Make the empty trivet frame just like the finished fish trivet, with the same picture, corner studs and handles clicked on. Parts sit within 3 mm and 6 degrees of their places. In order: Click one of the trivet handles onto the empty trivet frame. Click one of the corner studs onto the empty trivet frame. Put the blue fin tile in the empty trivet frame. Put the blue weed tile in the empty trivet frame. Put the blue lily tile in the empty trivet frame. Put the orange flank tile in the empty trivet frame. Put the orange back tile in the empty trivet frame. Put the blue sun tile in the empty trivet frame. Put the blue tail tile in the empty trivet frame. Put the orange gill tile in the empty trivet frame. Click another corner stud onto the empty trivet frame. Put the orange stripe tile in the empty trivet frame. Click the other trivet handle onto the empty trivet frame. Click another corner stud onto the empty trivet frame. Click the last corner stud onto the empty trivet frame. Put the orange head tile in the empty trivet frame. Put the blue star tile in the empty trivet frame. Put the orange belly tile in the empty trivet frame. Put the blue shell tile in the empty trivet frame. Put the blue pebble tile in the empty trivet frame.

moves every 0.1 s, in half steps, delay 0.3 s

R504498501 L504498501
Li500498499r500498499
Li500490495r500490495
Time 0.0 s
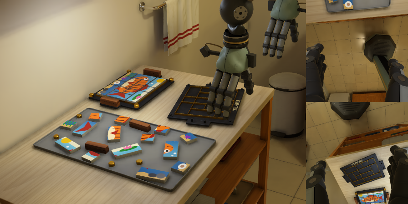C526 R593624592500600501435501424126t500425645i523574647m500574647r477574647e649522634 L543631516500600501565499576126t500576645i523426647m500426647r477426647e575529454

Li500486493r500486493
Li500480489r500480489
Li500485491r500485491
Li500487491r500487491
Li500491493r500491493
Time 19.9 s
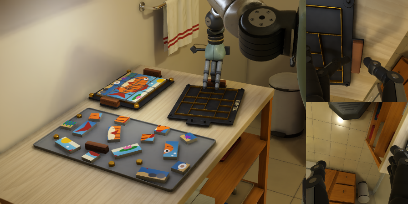C526 R623641598501600500403501525126t500425645i523574647m500574647r477574647e685539566 L549681666501600500531500595028t500523645i523403634m500477646r477403634e529563603

L417498447500498500500i500498498r500498498
L402498438500496500500
L399498435
L399498435500498502500
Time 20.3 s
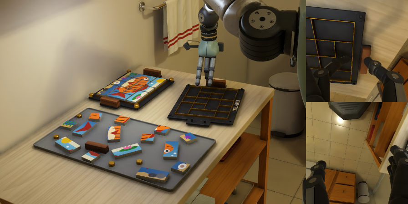C526 R623641598501600500403501525126t500425645i523574647m500574647r477574647e685539566 L539677659501600500530500595028t500523645i523398630m500477647r477398630e518560596

L399498435500496502500e432510440
L396496437
L396496437500498500500
L395498434500496500500
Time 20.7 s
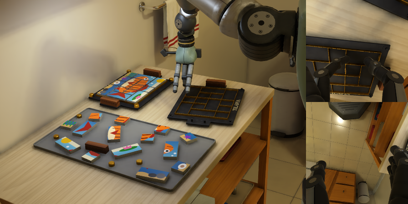C526 R623641598501600500403501525126t500425645i523574647m500574647r477574647e685539566 L518677648500600500528500596028t500523645i523398629m500477647r477398629e506560586

L397498435
L397498435500496502500
L399498435
L399498435498496502500
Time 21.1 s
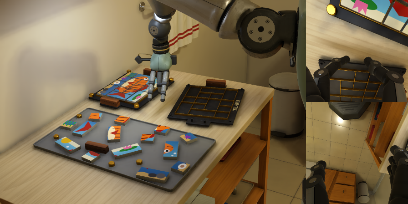C526 R623641598501600500403501525126t500425645i523574647m500574647r477574647e685539566 L492677632501600500525499597028t500523645i523398629m500477647r477398629e489564566

L395496434
L397498435500496500500
L397498435
L395498434500496502500
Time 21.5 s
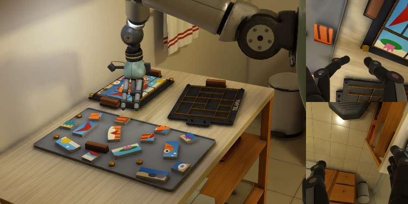C526 R623641598501600500403501525126t500425645i523574647m500574647r477574647e686539566 L469677619500600500523500597028t500523645i523398629m500477647r477398629e485562556

L398498437500496502500
L398498437
L397500435502496500500
L400500438
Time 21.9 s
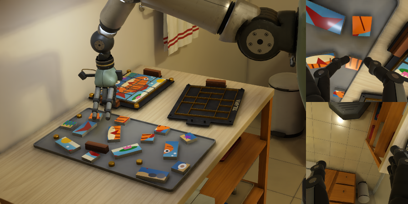C526 R623641598501600500403501525126t500425645i523574647m500574647r477574647e686539566 L449677607500600500521500598028t500523645i523398629m500477647r477398629e484561552

L406498441500496500500
L417498447
L435504459500498502500
L453510468500498502500
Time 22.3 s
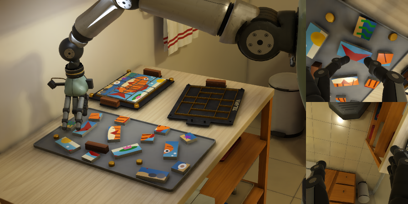C526 R623641598501600500403501525126t500425645i523574647m500574647r477574647e686539566 L423677591501600500519500598028t500523645i523398629m500477647r477398629e481568551

L472512478
L486512487
L495506493
hold
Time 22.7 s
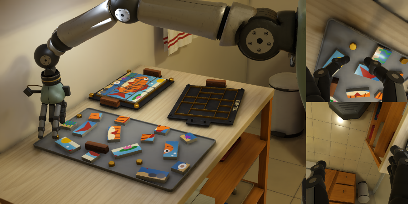C526 R623641598501600500403501525126t500425645i523574647m500574647r477574647e686539566 L410678584501600499517500598028t500523645i523398629m500477647r477398629e480576552

hold
hold
hold
L503516496502498500500
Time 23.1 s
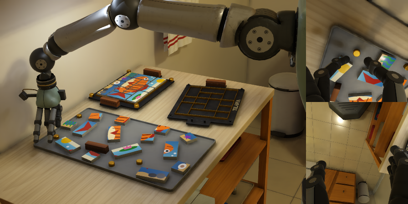C526 R623641598501600500403501525126t500425645i523574647m500574647r477574647e686539566 L407680583500600499517501598028t500523645i523397629m500477647r477398629e479579553

L501534494
L501534494
L501520496
L503510494
L505506495
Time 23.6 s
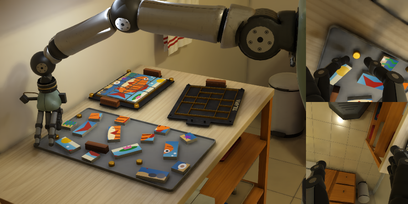C526 R623641598501600500403501525126t500425645i523574647m500574647r477574647e686539566 L407684582500600500516500599028t500523645i523397629m500477647r477398629e479582553

Lt500501500
hold
Lt500501501
L505506497m500499501
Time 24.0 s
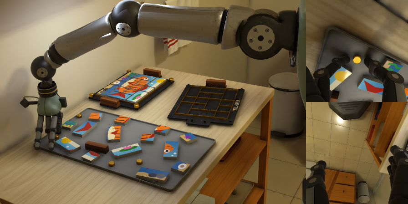C526 R623641598501600500403501525126t500425645i523574647m500574647r477574647e685539566 L407687582500600500516500599028t500524645i523397629m500478646r477398629e479585553

hold
hold
L503502496t500499500m500501500
L501496496t500495500m500505500
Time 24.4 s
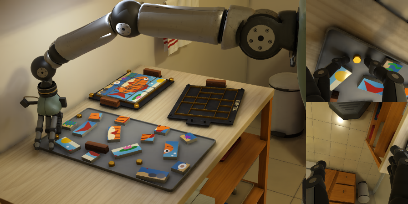C526 R623641598501600500403501525126t500425645i523574647m500574647r477574647e685539566 L407687582500600500516500599028t500523645i523397629m500478646r477398629e479585553

Lt500492500m500508500
Lm500510500
Lt500496499i500501501m500505499r500501501
Lt500495498i500506505m500506497r500506505
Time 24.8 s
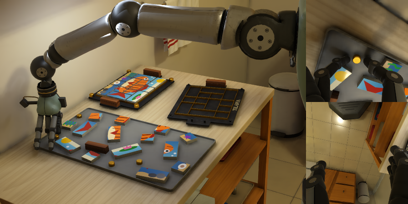C526 R623641598501600500403501525126t500425645i523574647m500574647r477574647e685539566 L407687583500600500516500599022t500520645i523398629m500481647r477398629e479585553

Lt500494498m500507497
Li500506505r500506505
Li500506505r500506505
Li500506505r500506505
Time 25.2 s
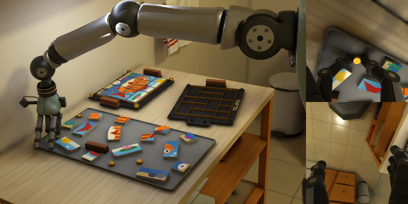C526 R623641598501600500403501525126t500425645i523574647m500574647r477574647e686539566 L407687582500600500516500599014t500517645i523402633m500485646r477402633e479585553

hold
Lt500497499i500501500m500505499r500501500
Li500498498r500498498
Li500497497r500496497
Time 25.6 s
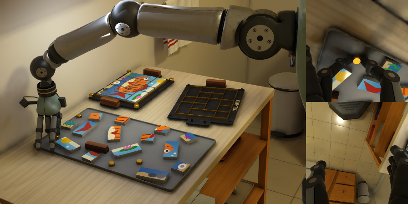C526 R623641598501600500403501525126t500425645i523574647m500574647r477574647e686539566 L407687582500600500516500599014t500516645i523407638m500485646r477407638e479585553

L505496495i500495496
L505496493
hold
L505496495
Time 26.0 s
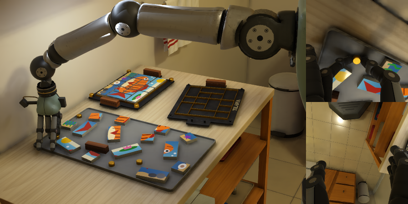C526 R623641598501600500403501525126t500425645i523574647m500574647r477574647e686539566 L407687582500600500516500599014t500517645i523410639m500484647r477407637e479585553

hold
hold
L503480494
L505464495
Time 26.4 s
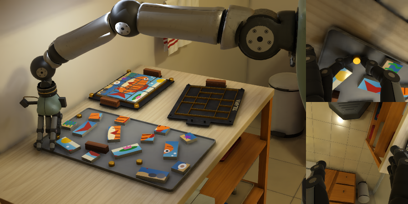C526 R623641598501600500403501525126t500425645i523574647m500574647r477574647e686539566 L407686582500600500516500599014t500517645i523409639m500484647r477405635e479584553

L515454499
L528456501500496500500
L551470508500490500500
L575486515500486500500
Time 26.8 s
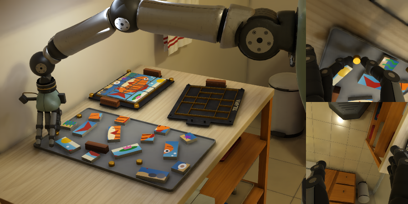C526 R623641598501600500403501525126t500425645i523574647m500574647r477574647e686539566 L408681582500600500516500599014t500517645i523409639m500484647r477405635e479578552

L598494521500484500500
L615496527500480500500
L625498529500478500500
L623498528498480500500e503480474
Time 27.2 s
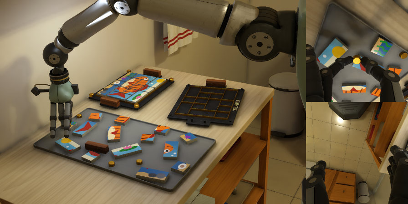C526 R623641598501600500403501525126t500425645i523574647m500574647r477574647e686539566 L423677586500600500507500600014t500517645i523409639m500484647r477405635e481565546

L621498528498480498500
L621498528500478498500
L623498528500478500500
L622496530500478500500
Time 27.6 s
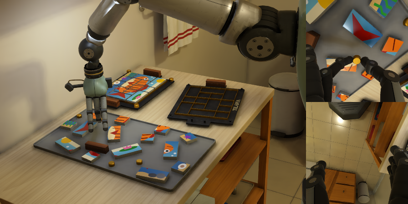C526 R623641598501600500403501525126t500425645i523574647m500574647r477574647e685539566 L450677593499600500490500599014t500517645i523409639m500484647r477405635e482558539

L621498530500480500500
L619498529500480500500
L613498526498478498500m500506498
L599500524500478498500
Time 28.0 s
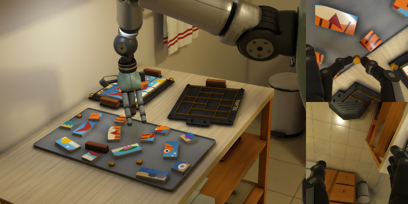C526 R623641598501600500403501525126t500425645i523574647m500574647r477574647e685539566 L473677599499600501475499597014t500517645i523409639m500484647r477405635e482558538

L578508517500482500500m500507497
L558516514500486500500i500496497m500506498
L537516509500490500500
L522512504i500495497
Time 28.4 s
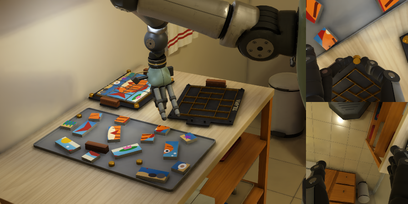C526 R623641598501600500403501525126t500425645i523574647m500574647r477574647e685539566 L498678606499600500459499591014t500517645i523409639m500485646r477405635e480567544

L508506500
hold
Li500499499
Li500502501
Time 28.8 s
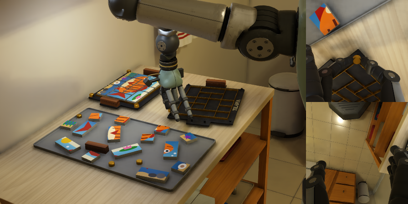C526 R623641598501600500403501525126t500425645i523574647m500574647r477574647e685539566 L504681607499600500455500589014t500517645i523406637m500485646r477405635e479572548

hold
Li500503502
L500498498
hold
L500498498
hold
L500498498
hold
L500502498500498500500
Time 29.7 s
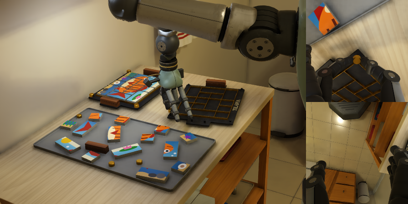C526 R623641598501600500403501525126t500425645i523574647m500574647r477574647e685539566 L503681608499600500455500589014t500517645i523409638m500485646r477405635e479572548

L500506498
L500508498500498500500
L500506498
L500504498
L500504498
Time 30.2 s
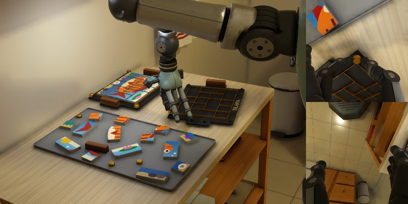C526 R623641598501600500403501525126t500425645i523574647m500574647r477574647e685539566 L503683608500600500454500589014t500517645i523409638m500485646r477405635e479573548

L503504496
L503504496
L500504498
hold
